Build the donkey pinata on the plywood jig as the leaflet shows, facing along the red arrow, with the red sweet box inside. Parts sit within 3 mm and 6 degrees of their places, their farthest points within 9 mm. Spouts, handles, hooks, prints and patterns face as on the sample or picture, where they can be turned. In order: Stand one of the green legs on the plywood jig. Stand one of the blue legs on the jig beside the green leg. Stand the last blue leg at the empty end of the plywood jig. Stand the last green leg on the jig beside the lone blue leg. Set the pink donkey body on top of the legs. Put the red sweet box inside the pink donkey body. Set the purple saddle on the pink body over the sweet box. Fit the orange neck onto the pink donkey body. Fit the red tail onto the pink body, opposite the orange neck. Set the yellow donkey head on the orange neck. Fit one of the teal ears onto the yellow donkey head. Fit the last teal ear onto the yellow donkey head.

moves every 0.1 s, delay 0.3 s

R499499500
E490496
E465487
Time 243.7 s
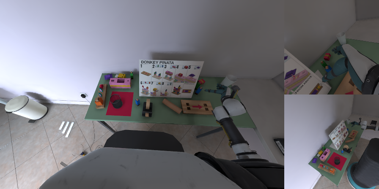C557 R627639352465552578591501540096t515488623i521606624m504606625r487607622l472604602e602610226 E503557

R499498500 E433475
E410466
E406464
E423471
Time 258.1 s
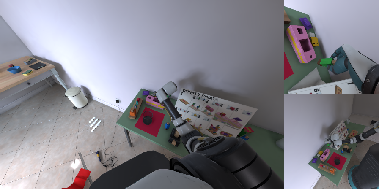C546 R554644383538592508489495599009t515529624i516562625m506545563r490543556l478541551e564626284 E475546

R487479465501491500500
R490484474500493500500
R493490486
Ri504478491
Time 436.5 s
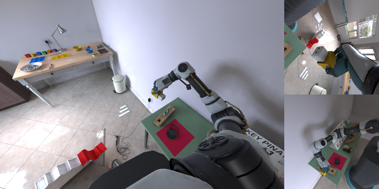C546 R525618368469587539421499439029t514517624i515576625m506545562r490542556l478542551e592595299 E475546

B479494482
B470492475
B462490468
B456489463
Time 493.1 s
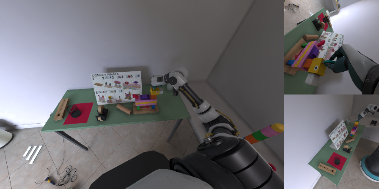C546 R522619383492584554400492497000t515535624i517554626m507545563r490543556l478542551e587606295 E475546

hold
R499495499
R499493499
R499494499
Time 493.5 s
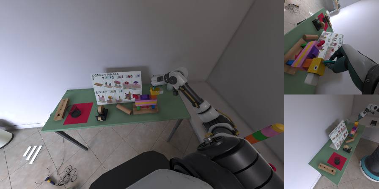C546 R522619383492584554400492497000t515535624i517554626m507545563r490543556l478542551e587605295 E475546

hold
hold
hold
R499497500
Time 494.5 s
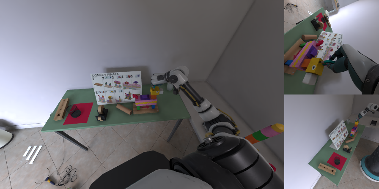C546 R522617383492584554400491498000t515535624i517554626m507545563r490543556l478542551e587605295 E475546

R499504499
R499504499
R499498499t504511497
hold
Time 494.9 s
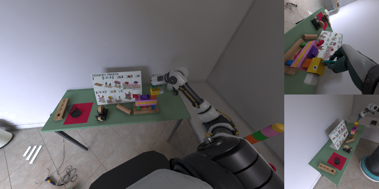C546 R522619383492584554400491499000t515535624i517554626m507545563r490543556l478542551e587605295 E475546

hold
hold
hold
hold
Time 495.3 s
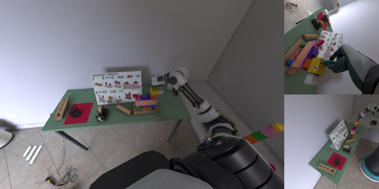C546 R522619383492584554400491499000t516535624i517554626m507545563r490543556l478542551e587605295 E475546

R499499499t502512496i502487495
R499501499501499498500t502513496
R498504499501498497500
R497505499501498497500
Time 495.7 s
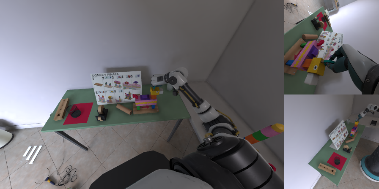C546 R522619383492584554400491498000t516535624i517554626m507545563r490543556l478542551e587606295 E475546

R498504499501499497500i502486495
R499504499
R499504499
R499505499
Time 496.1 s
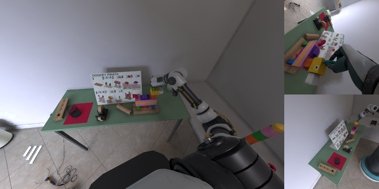C546 R522621383494583555400495496000t516536624i517554626m507545563r490543556l478542551e584608295 E475546

R499505499
R499505499
R500507500
R500508500
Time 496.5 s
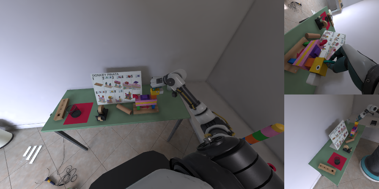C546 R522623383494583556400496496000t515536624i517554626m507545563r490543556l478542551e584609294 E475546

R499499500500500500500
R500498501499500500500
hold
hold
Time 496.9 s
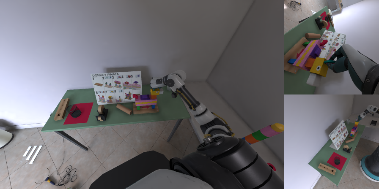C546 R522623383494582556400496496000t514537624i517554626m507545563r490543556l478542551e584610294 E475546

R499500499
hold
Rt505511496
R501500500499500502500
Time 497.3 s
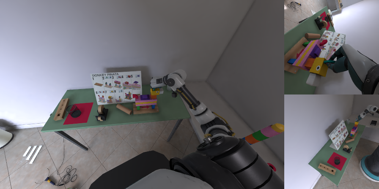C546 R522623383494583556400495496000t515536624i517554626m507545563r490543556l478542551e584609294 E475546

R502499500499501506500
R503499500499502507500
hold
hold
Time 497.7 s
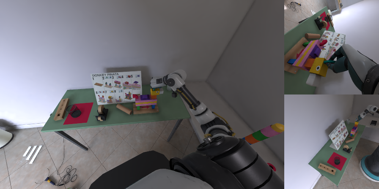C546 R522623383493583555400494496000t515536624i517554626m507545563r490543556l478542551e585608294 E475546

hold
hold
hold
R499500499t502507498i501492497
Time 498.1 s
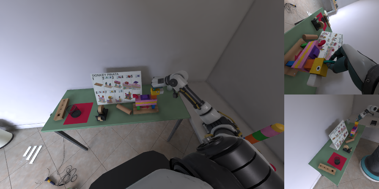C546 R523622383489583555401488498000t516536624i517554626m507545563r490543556l478542551e589605293 E475546

Rt500501500i500499500
R499499499t500498500i500502500
Rt501496500i500504500
Rt500491500i499512499m500500502r500499502l500499502
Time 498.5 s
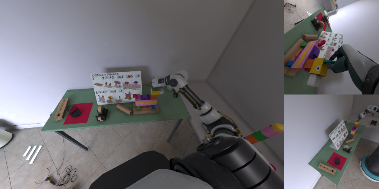C546 R523623383489583555401488498000t515535624i517554626m507545563r490543556l478542551e589605293 E475546

Rt500479500i499525498m500499505r500499504l500499504
Rt500477500i499525499m500497506r501497504l500499503
Rt500484500m500500506r500499505l501499505
Rm500500506l501499504
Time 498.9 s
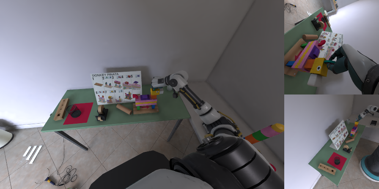C546 R523623383489583555401488498010t515529624i516562626m507545564r490542557l478541552e589606293 E475546

Rm500501505r500500503l500500503
Rr500500502l500500502
Rr500500502
Rr500500502
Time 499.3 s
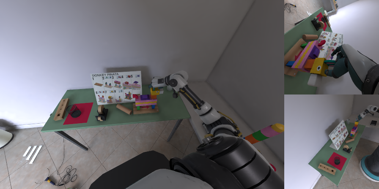C546 R523623383489583555401488498039t515510624i516584625m507544571r490540562l478540557e588606293 E475546

Rr500500502
R499492499l501499501
R499479499
R495466495
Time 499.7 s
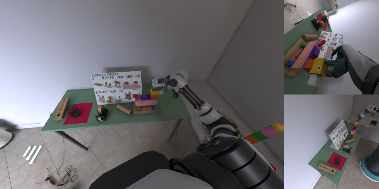C546 R523623383489583555401488498040t515509624i516584625m507544574r490540565l478540559e588606293 E475546

R488459486
R480460476
R473466469
R471473468
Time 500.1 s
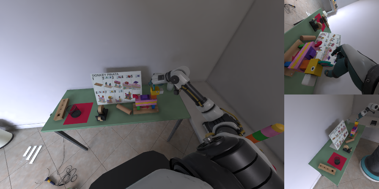C546 R520611380489583555401488498040t515509624i516584625m507544574r490540566l479539560e591600295 E475546

R476480474
R485487484
R493493493
hold
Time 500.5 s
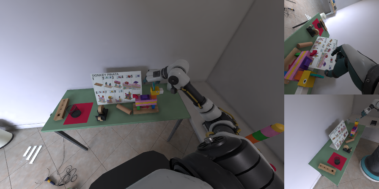C546 R510599369489583555401488498040t515509624i516584625m507544574r490540566l479539560e586604298 E475546

hold
hold
R498499499
R497499499
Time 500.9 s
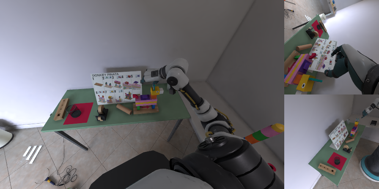C546 R509598367489583555401488498040t515509624i516584625m507544574r490540566l479539560e584605298 E475546

R496499499
hold
hold
hold
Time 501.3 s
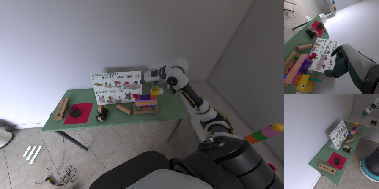C546 R509598367489583555401488498040t515509624i516584625m507544574r490540566l479539560e584606298 E475546

hold
hold
R498499499
hold
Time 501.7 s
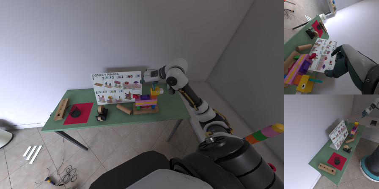C546 R509598367489583555401488498040t515509624i516584625m507544574r490540566l479539560e583606298 E475546

hold
hold
hold
hold
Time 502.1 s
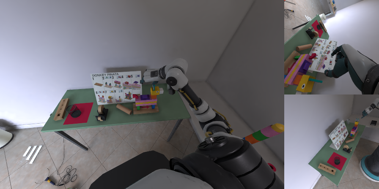C546 R508598367489583555401488498040t515509624i516584625m507544574r490540566l479539560e582606298 E475546

done
